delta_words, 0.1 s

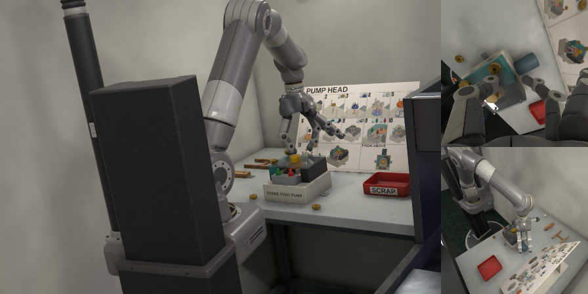R 184 469 1746, 0 100 0, 94 0 33, 36, tips 0 -33 177, 30 125 157, 0 26 177, -30 125 157. Camera 597, -4 24 97, 99 16 0

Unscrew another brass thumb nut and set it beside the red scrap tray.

R right 3 away 22 tipaway 0 close 5t500506499i500500500m500500500r500500500
